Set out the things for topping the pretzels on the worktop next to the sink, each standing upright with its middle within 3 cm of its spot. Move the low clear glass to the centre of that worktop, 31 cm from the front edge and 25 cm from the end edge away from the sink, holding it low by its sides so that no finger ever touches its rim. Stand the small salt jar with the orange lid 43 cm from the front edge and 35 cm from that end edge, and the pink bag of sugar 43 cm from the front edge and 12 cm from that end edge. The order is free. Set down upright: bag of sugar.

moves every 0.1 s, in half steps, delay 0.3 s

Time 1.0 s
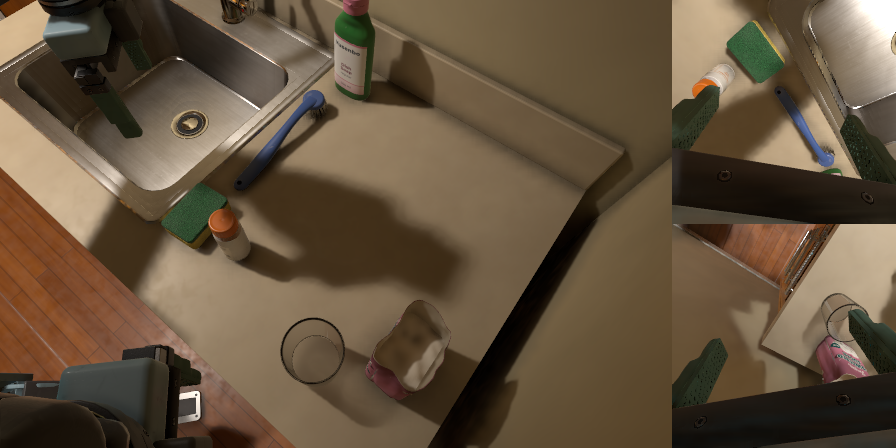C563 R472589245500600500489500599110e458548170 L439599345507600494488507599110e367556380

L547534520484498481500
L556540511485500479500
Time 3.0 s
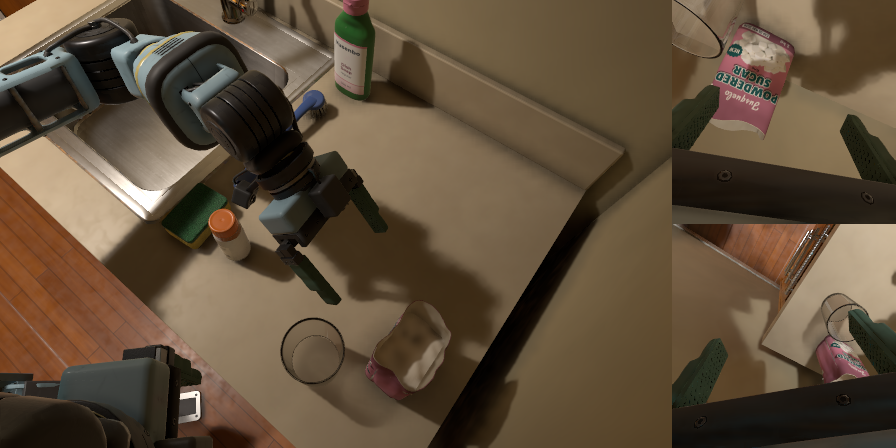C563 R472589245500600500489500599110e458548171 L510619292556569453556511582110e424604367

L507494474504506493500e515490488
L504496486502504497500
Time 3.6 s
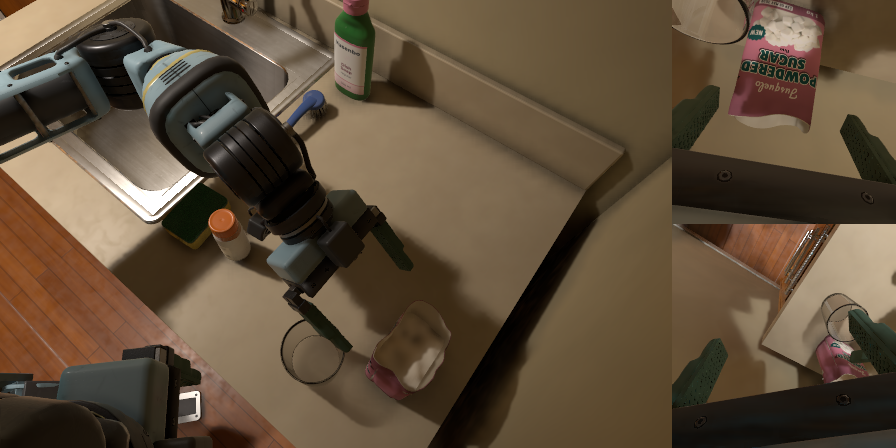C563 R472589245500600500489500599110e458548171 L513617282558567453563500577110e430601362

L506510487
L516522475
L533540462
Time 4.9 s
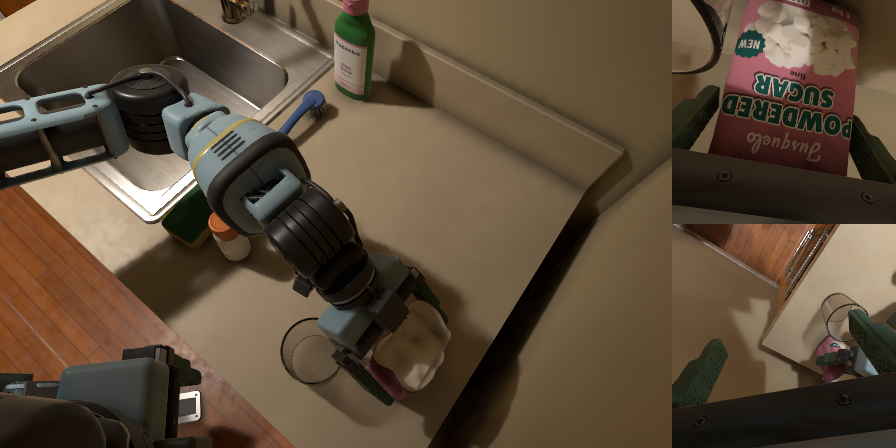C563 R472589245500600500489500599110e458548170 L525632269557567453563500577110e439608349

L500500500
hold
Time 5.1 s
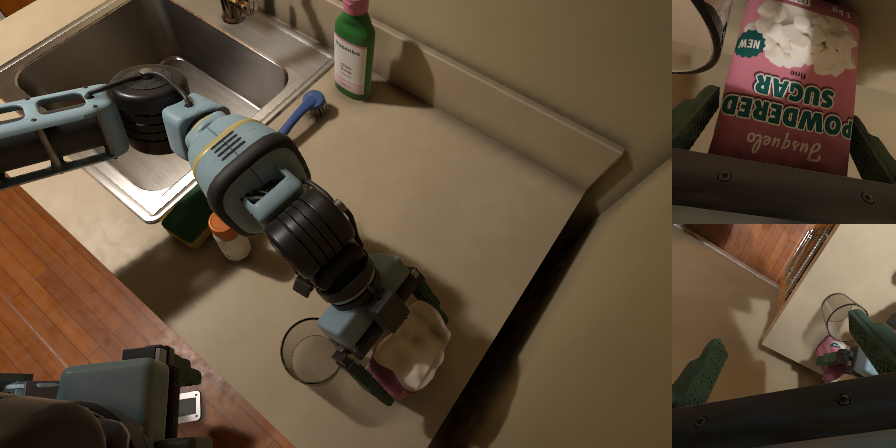C563 R472589245500600500489500599110e458548170 L525632269557567453563500577108e439608349

L500498500
L502488501
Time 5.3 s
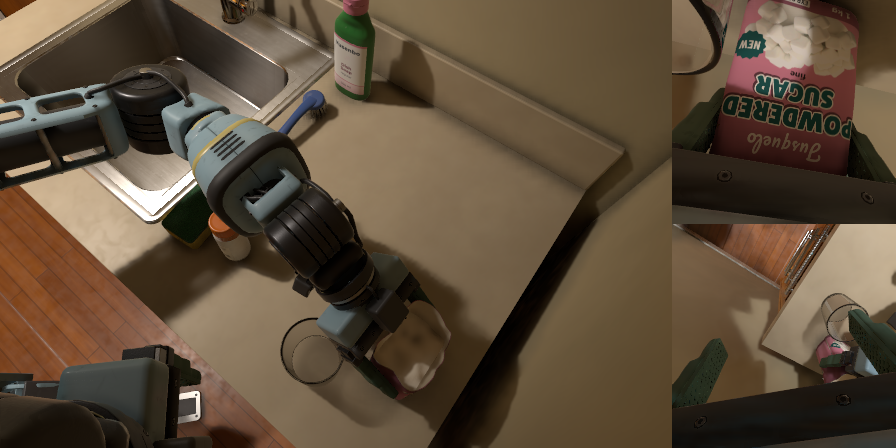C563 R472589245500600500489500599110e458548170 L525632269557567453563500577089e439608349

L502474501500500500496
L500454500
L499442497
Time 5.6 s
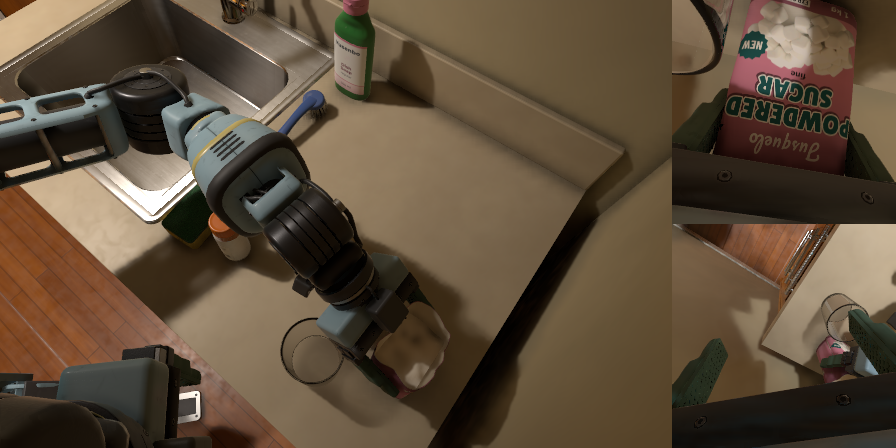C563 R472589245500600500489500599110e458548170 L525632269557567453563500577087e439608349

L497454498
L497478501e501486503
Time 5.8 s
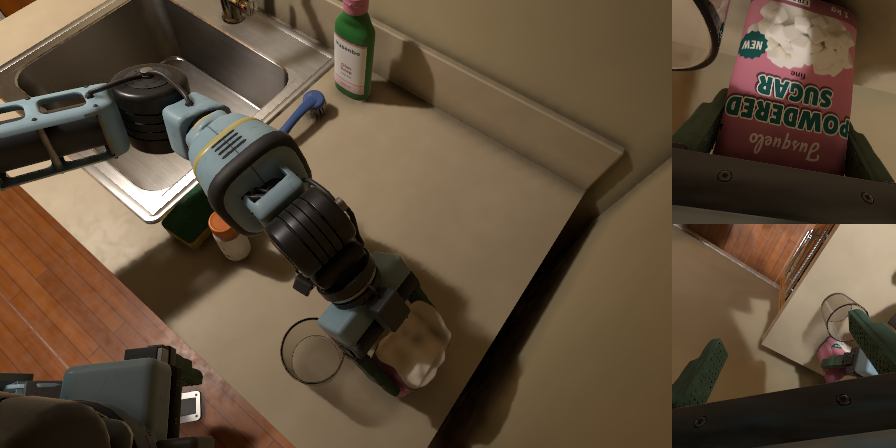C563 R472589245500600500489500599110e458548170 L525631270557568453563500577087e440607349

Le497494505
hold
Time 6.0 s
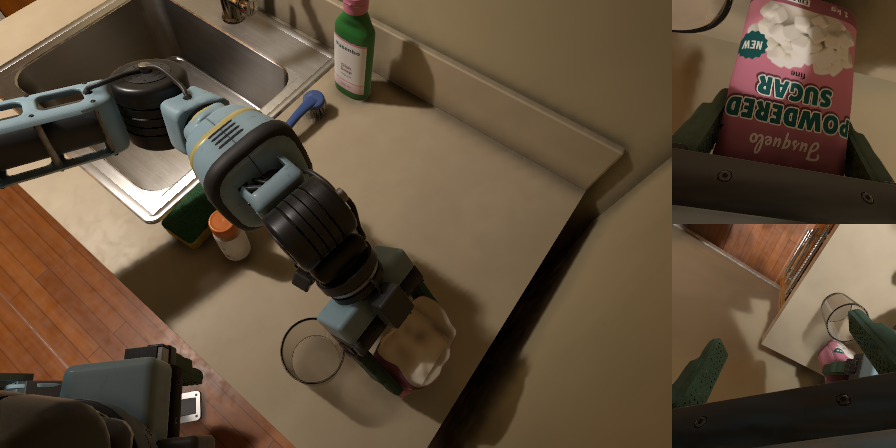C563 R472589245500600500489500599110e457548171 L525624269557567453563500577087e441604349

hold
hold
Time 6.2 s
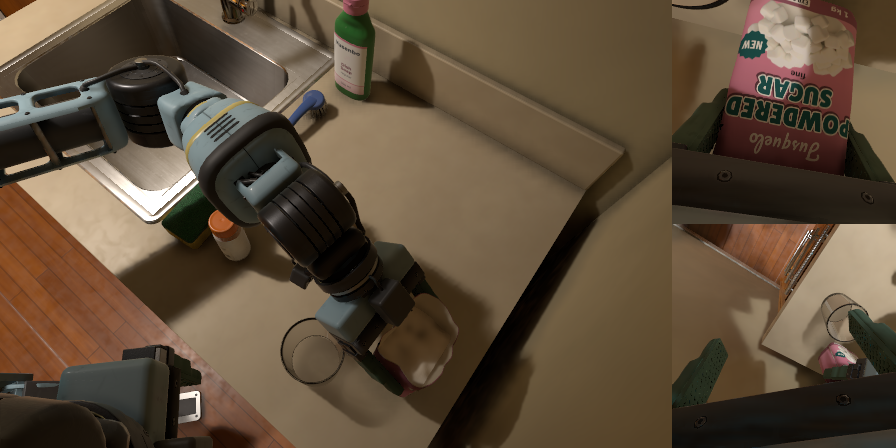C563 R472589245500600500489500599110e457547170 L525623269557567453563500577087e440603349

hold
hold
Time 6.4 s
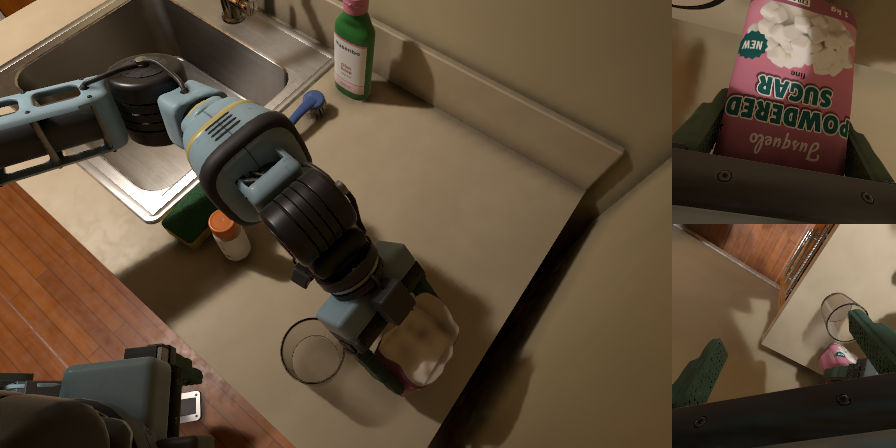C563 R472589245500600500489500599110e458547171 L525623269557567453563500577087e440603349

L507496516500494500500
L519498533500488500500
L534498559498484499500
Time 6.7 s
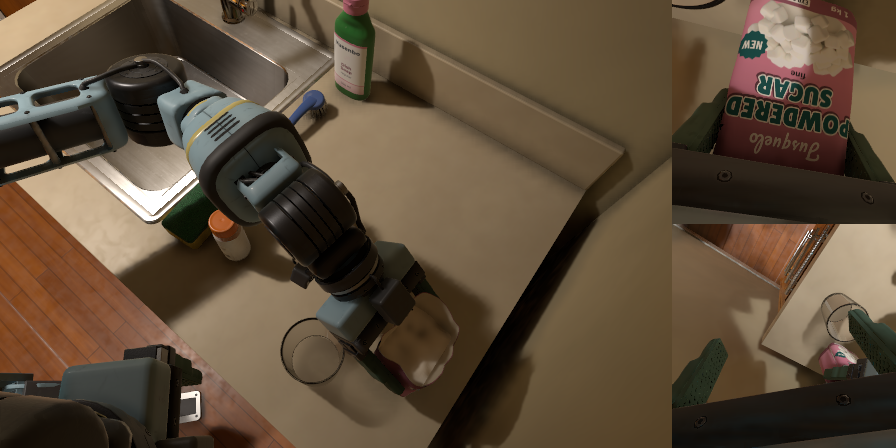C563 R472589245500600500489500599110e457547170 L525623269557567453563500577087e440603349

L546500578498480499500
L553500589501478498500
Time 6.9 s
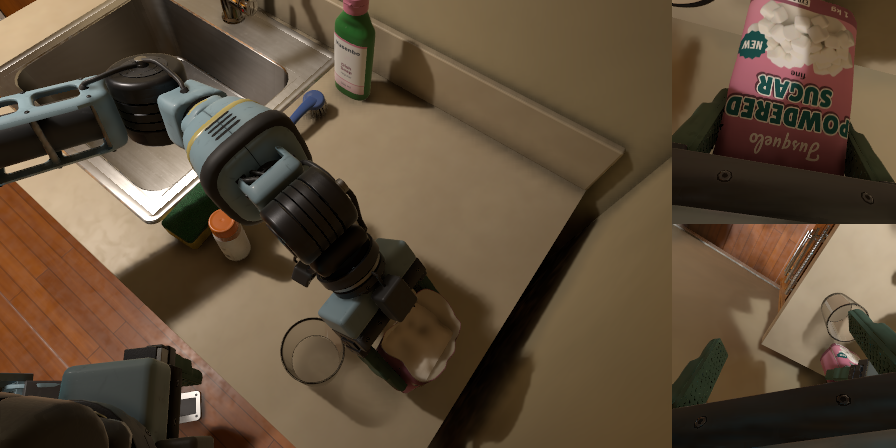C563 R472589245500600500489500599110e458547170 L527623273559567456560500580087e440603349

L553498589501478498500e499488506
L555496590500480500500e501486503
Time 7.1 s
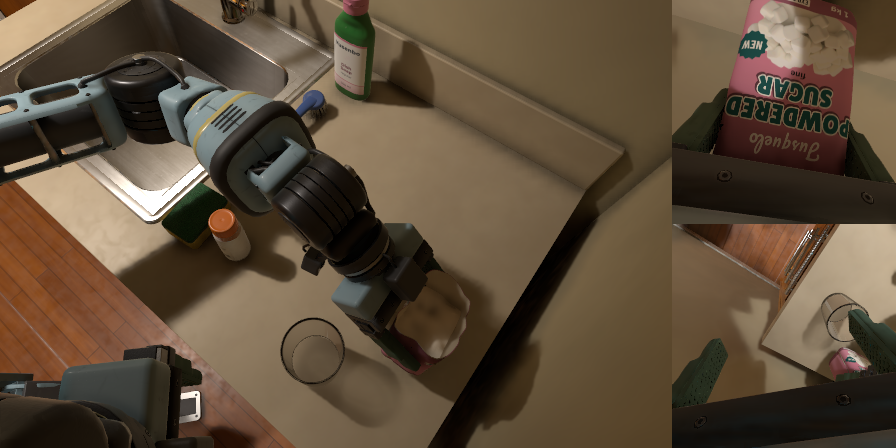C563 R472589245500600500489500599110e458547170 L533624281562567460554501584087e439604351

L554496592500480500500e504490498
L552500591500480500500e507492493
